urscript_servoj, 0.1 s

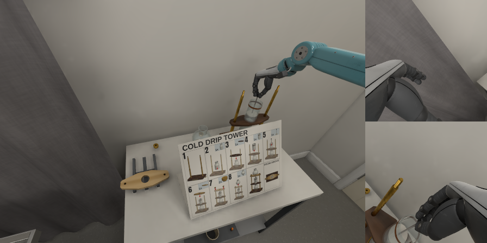R joints 107 60 -105 61 105 -51 -12, 614 -486 304, 0 0 -100, 99 16 0, 4, tips 15 35 124, 24 52 126, 6 56 125. L joints 138 45 -68 78 87 -115 32, 449 310 684, 0 0 -100, -100 0 0, 96, tips 15 12 123, 21 -106 124, 4 -106 125. Torso joints 311. Base. Head -15 42. Camera 148 -22 653, 72 -19 -67, -26 -97 0
servoj([1.8664, 1.0542, -1.8331, 1.0677, 1.8285, -0.8823, -0.2105]) # right
rq_move(245) # right
set_thumb([0.015, 0.035, 0.124]) # right
set_index([0.024, 0.052, 0.126]) # right
set_middle([0.006, 0.056, 0.125]) # right
servoj([2.4079, 0.7933, -1.1852, 1.3582, 1.5266, -2.0073, 0.5653]) # left
rq_move(0) # left
set_thumb([0.015, 0.012, 0.123]) # left
set_index([0.021, -0.106, 0.124]) # left
set_middle([0.004, -0.106, 0.125]) # left
set_torso([0.311])
set_base([0.000, 0.000, 0.0000])
set_head([-0.2595, 0.7308])

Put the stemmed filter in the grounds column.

servoj([1.8644, 1.0518, -1.8928, 1.0718, 1.8658, -0.8250, -0.2222]) # right
rq_move(255) # right
set_thumb([0.016, 0.047, 0.120]) # right
set_index([0.022, 0.046, 0.123]) # right
set_middle([0.005, 0.049, 0.122]) # right
servoj([2.4128, 0.7899, -1.1848, 1.3515, 1.5257, -2.0102, 0.5623]) # left
set_torso([0.309])
set_base([0.000, 0.000, -0.0001])
set_head([-0.2571, 0.7302])
